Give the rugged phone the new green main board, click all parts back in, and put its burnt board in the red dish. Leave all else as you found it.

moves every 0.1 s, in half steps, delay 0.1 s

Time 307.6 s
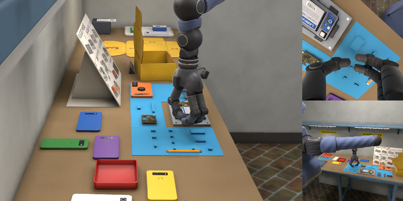C519 R535646610500600501552501415009t500484659i515515661m485514660e599521687

R493494396498548500500e444500443
R498506401498548500500e441494438
R494504412500546500500e450500442
R498520432500540500500e463526455
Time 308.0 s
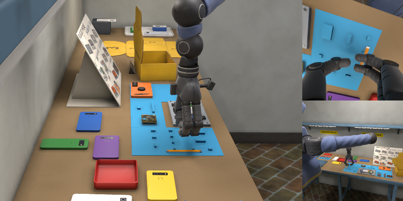C519 R533646590500600500520501402009t500484659i515515661m485514660e586520674

R500528456500530500500e480536473
R501526478498516500500e490524485
R503524492e497522494
R502512498
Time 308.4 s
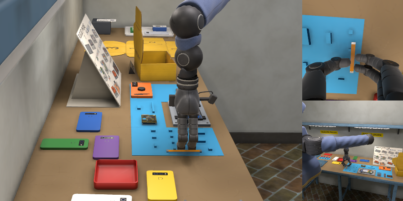C519 R533652584500600500506500400009t500484659i515515661m485514660e583525669

R502504498
hold
R500498498
hold
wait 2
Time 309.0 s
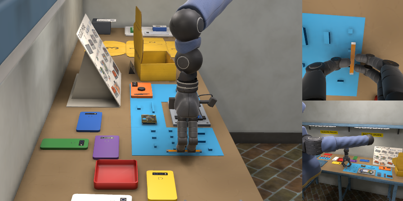C519 R533653584500600500507500400009t500484659i515515661m485514660e583526669

R502502498t500498500i500502500m500503501
R500506498
R500508498
R502506498m500501500
R504506497
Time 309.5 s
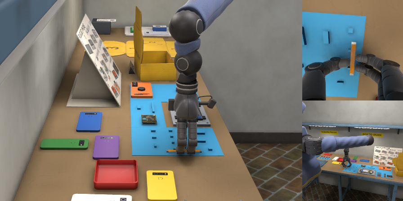C519 R532655584500600500507500400012t500482659i515517661m485517660e583527669

R504504497
R502502498
hold
hold
Rt500505500i500495500m500495500
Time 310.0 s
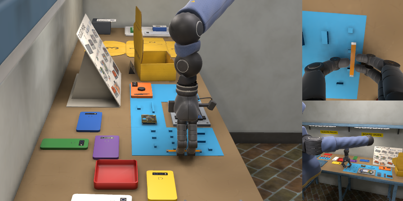C519 R533656584500600500507500400013t500482659i515517660m485517660e583528669

hold
Rt500505500i500495500m500495500
Rt500504500i500495500m500495500
Rt500499500i500495500m500499500
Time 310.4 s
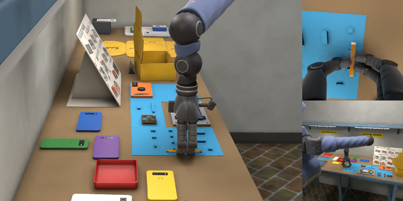C519 R532656584500600500507500400004t500486659i515512660m485512660e583528669

Rt500501498i500498498m500498498
R502500500t500501498
R502496500i500499499m500499499
R502490500t500502500i500498500m500498500
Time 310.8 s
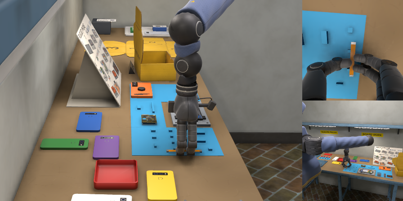C519 R532656584500600500507500400002t500487657i515511659m485511659e583528669

R502486500i500498500
R502484498
R502482498t500502499i500497499
R502484498
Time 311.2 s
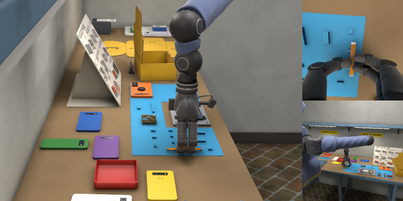C519 R533653584500600500507500400001t500487658i515511660m485511660e583526670

Rm500498499
hold
hold
R502490500
R502482502500498500500
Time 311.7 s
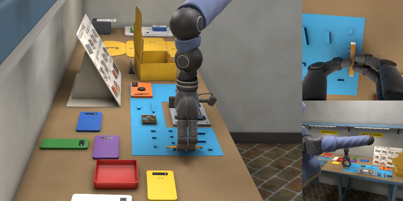C519 R533652584500600500507500400001t500487658i515510660m485511660e583526670

R504470514500486500500
R506464529502470500500
R512468555500456500500
R517480578500446500500e546468554
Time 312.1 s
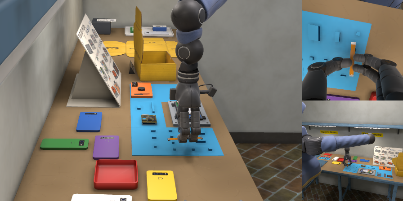C519 R534646590500600500526500403001t500487658i515510660m485511660e587521675

R518488598500442500500e555470563
R518494602500442500500
R519498604500440500500
R520498602502442500500e563480558
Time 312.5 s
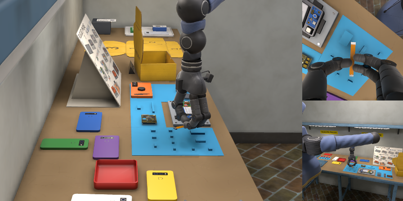C519 R538645612500600500564500423001t500487658i515510660m485511660e600515688

R519496606502440500500e562478552
R519496604500440500500e566484551
R521498606500440500500e565486547
R520496602500440502500e562486542
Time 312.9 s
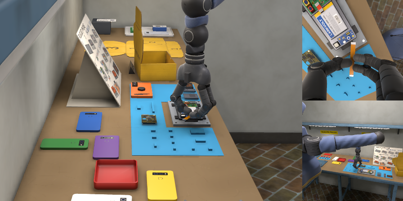C519 R542645635500600500590500457001t500487658i515510660m485511660e614511699

R520496598502440502500e558488536
R519498592502442500500e553490533
R515500575500450500500e540494523
R510504555500462500500
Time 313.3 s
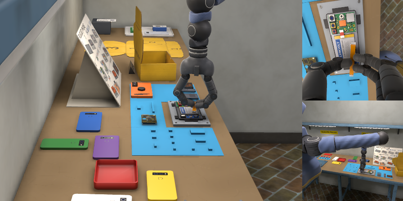C519 R545645654500600500600500497001t500487658i515510660m485511660e626508706

R506510531502480500500
R504512514
R502510502
R502506498500500502500
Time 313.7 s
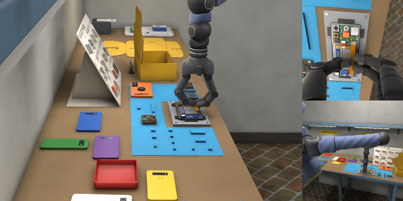C519 R546648659501600500600499506001t500487658i515510660m485511660e627509707

hold
R502498498
hold
hold
hold
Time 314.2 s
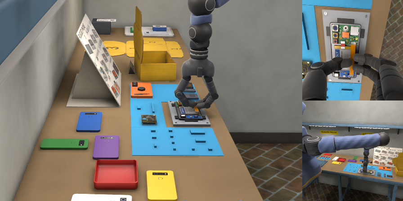C519 R546649659500600500600500506001t500487658i515510660m485511660e628509707

R500502498e498512498
R500506498e498518498
R502508498
R502504498
R502506498
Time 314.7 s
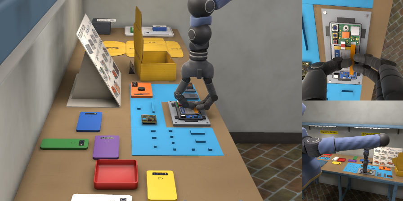C519 R546650659500600500600500506001t500487658i515510660m485511660e628511707

R502504498
R502508498
R502510498
R502510498
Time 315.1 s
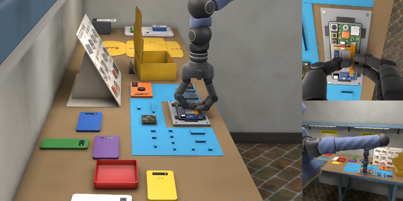C519 R546651659499600500600501506001t500487658i515510659m485511659e628512707

R502512498
R502508498
R502502498
R502498498
R502496498
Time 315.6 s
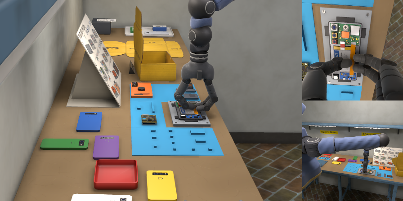C519 R546651659499600500600501506001t500488658i515511659m485511659e628512707

R502494498
R502492498
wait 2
R500494498t500500499i500500499m500500499
R500496498t500492500i500509500m500509500
R497496496t500482502i500519501m500519501
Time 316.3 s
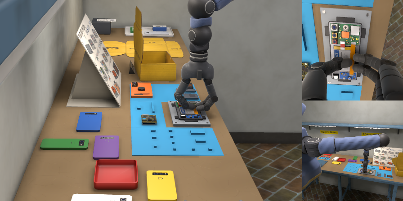C519 R546651659500600500600500506000t500488658i515510660m485511660e628512707

Rt500478502i500519501m500520501
R495492497t500478501i500516500m500515500
R500496498t500486500
R500494498t500493500i500504500
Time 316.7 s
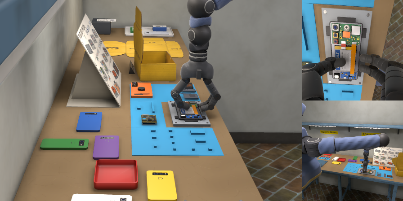C519 R545650659500600500600500506042t500465659i515530660m485531660e627511707

R502492498t500501500
R504488497t500504500
R502482502
R500476516t500502500
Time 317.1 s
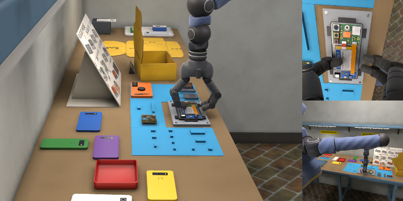C519 R545649659500600500600500506046t500464659i515533660m485532660e628510707

R501474534
R502480558e526490513
R501488579e524494511
R497494593
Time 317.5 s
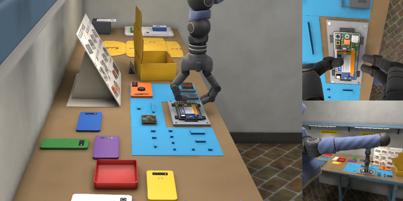C519 R545645668500600500600500506045t500465659i515533660m485532660e633508710

R498496599
R498498599
R498496599502502500500e517500508
R500496599e513504506
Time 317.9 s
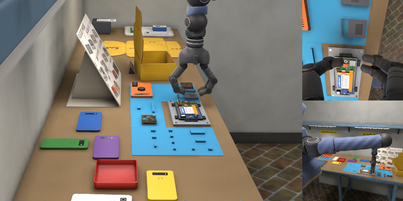C519 R545645689500600499600500506045t500465659i515533660m485532660e639509712

R498494599e518526510
R498496601
R500498601
R498496597
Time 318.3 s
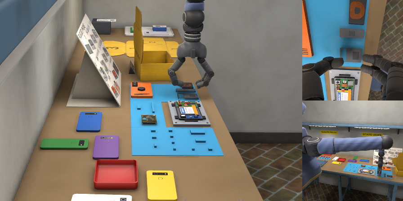C519 R544645711500600500600500506045t500465659i515533660m485532660e643512714

R497496595
R497496593
R498500587
R499510567
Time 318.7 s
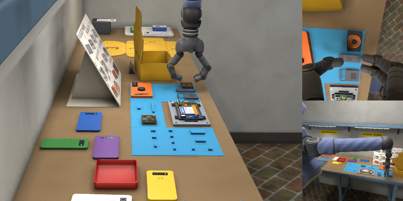C519 R543645732500600500600500506045t500465659i515533660m485532660e641513714

R500518546
R501520524
R501516508e483512494
R502510498e485506496
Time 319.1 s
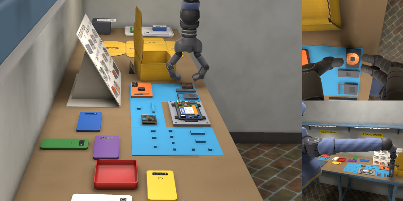C519 R543649741500600500600500505045t500465659i515533660m485532660e639516713

R501504496
hold
hold
hold
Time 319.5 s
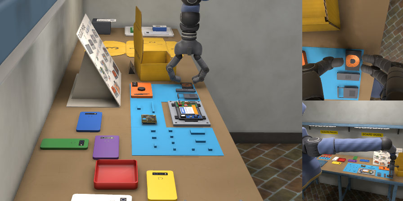C519 R543651741500600500600500505045t500465659i515533660m485532660e638516712

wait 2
R504506497
R504514497
R504514497
hold
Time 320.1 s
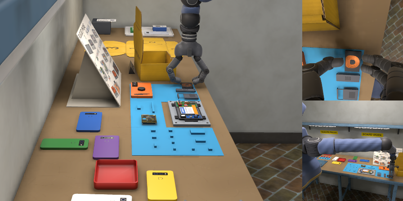C519 R543653741500600500600500506045t500465659i515533660m485532660e638517712

R503498495
hold
R502496498
hold
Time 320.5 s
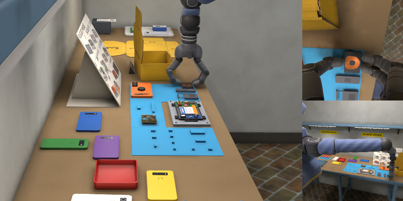C519 R544654741500600500600500506045t500465659i515533660m485532660e638517712

hold
hold
Rt500503500i500495500m500495500
hold
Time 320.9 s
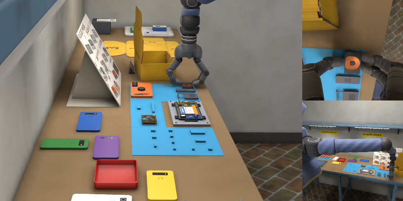C519 R544654741500600500600500506043t500466659i515532660m485532660e638517712

Rt500506500i500495500m500495500
Rt500502500i500499500m500499500
Rt500504499i500498499m500499499
hold
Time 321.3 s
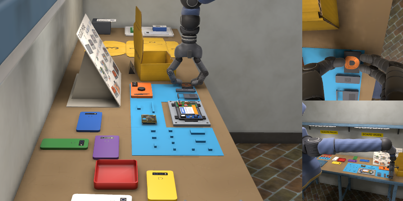C519 R544654741500600500600500505036t500470659i515528660m485528660e638517712

Ri500498499m500498500
R502492498t500503499m500498500
R502488498
R502486498m500497499
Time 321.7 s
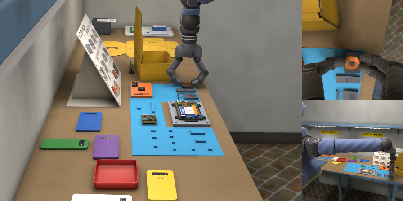C519 R544653741500600500600500505035t500471659i515528660m485528660e638517712

R502484498i500498500
R502484498
R502486498
hold
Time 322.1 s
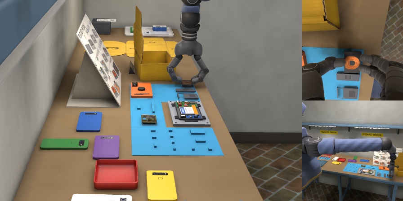C519 R544651741500600500600500506035t500470659i515528660m485528660e639516713

hold
hold
R501488496
R503480492500498500500
R501472480500488500500e503500504
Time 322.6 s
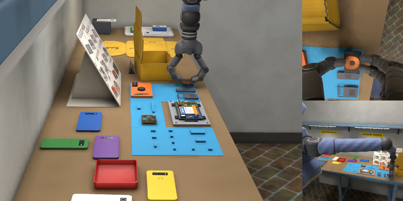C519 R544649741500600500600500506035t500470659i515528660m485528660e639515713

R501470465500476500500e504506501
R500476441500462500500
R497484420500452500500
R495490404500448500500
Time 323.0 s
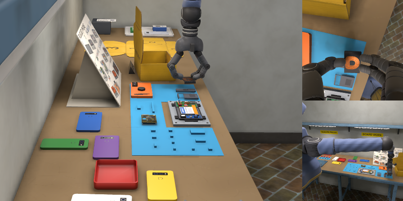C519 R543645730500600501595500531035t500470659i515528660m485528660e642513714

R496494398500448500500
R496498400498450500500
R496498400498450498500
R496498398498448498500e472492488
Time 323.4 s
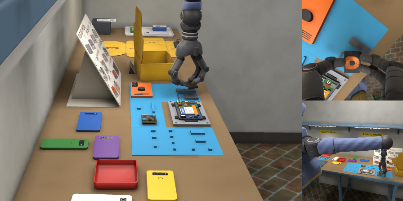C519 R542645708500600501577500564035t500470659i515528660m485528660e640511713

R496496398500448500500e470490486
R498496397500450500500e468490484
R495496396498450500500e465488483
R496498398498448500500
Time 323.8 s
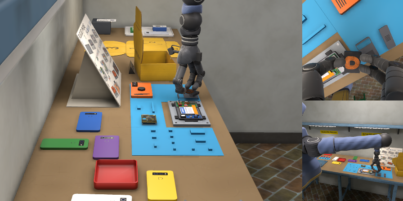C519 R540645687500600501547499588035t500470659i515528660m485528660e634508710

R496496400498448500500
R496496402500448500500
R497498409500450500500
R498502426498458500500
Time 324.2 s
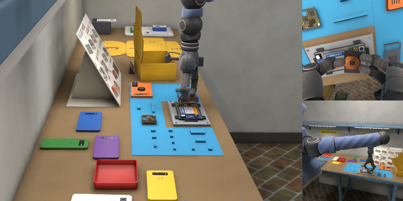C519 R539645667500600501511499599035t500470659i515528660m485528660e626506706

R498504444498468500500
R501508465500482498500
R502512484500494500500
R501510494
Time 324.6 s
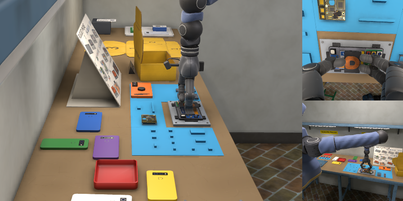C519 R539647659500600501495499600035t500470659i515528660m485528660e621507703

R502504498
hold
R502498498
hold
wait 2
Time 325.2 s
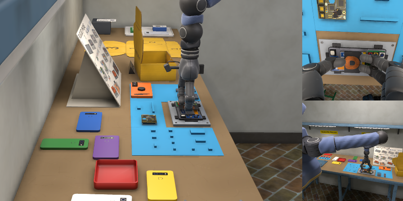C519 R539649659500600500496500600035t500470659i515528660m485528660e621507703

R500500498
R500506500
R502508500
R502506498
R502506498e491502495
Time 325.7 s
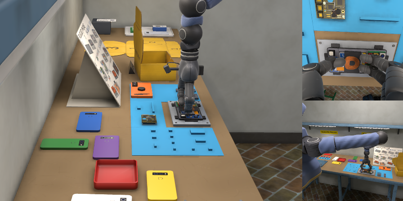C519 R539650659500600500496500600035t500470659i515528660m485528660e621508703

R502510498
R502516498
R504522497
R504526497
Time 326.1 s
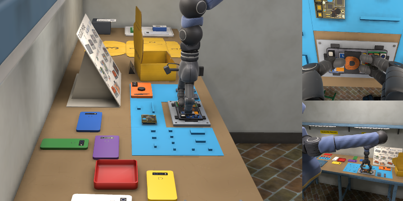C519 R538651659499600500496500600035t500470658i515528659m485528659e620508703

hold
R502516498
R502506498
R502500498
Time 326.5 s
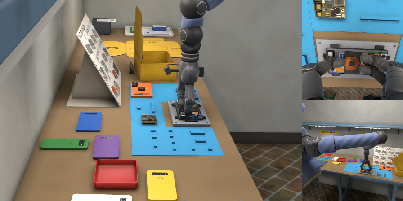C519 R539651659499600501496499600035t500470657i515528659m485528658e620508703

R502494498
R502492498
R501492496
R501492496
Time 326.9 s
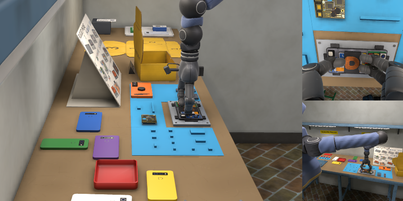C519 R539651659500600500496500600035t500470659i515527660m485527660e621508703

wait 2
R502496498m500498499
R502500498t500499499i500502500m500502500
Rt500495500i500505500m500505500
Rt500494500i500507500m500506500
Rt500493500m500506500
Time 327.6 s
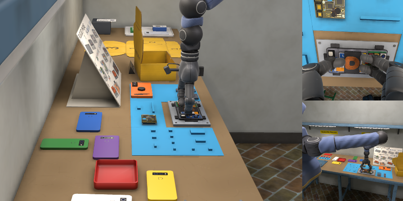C519 R539651659500600500496500600041t500467659i515531660m485531660e621508703

R502498498t500497500i500504500
Ri500503500m500503500
R502496498
R502490498m500502501
R502482502500498500500i500500501m500500501
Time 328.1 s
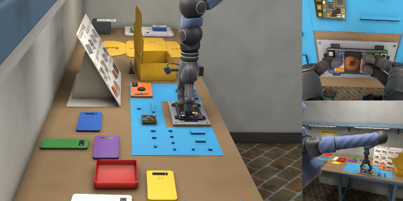C519 R539650659500600500496500600049t500464659i515535660m485535660e621508703

R504474514i500499500m500499500
R506470529i500499500
R508476553
R511486575
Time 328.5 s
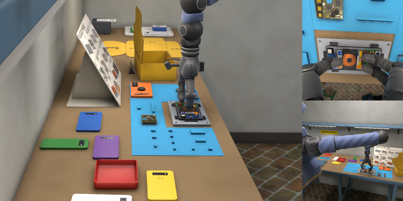C519 R539646664500600500495500600048t500464659i515535660m485535660e626505706

R513494589e537500519
R511496595e535500517
R512496597e535502517
R514494597
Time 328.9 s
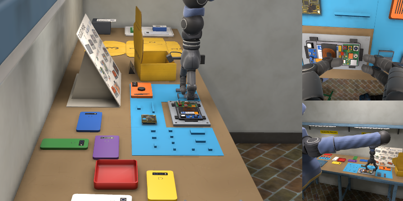C519 R542645683500600500495500600048t500464659i515535660m485535660e634505710

R513498591
R509502581
R509512563
R508520543
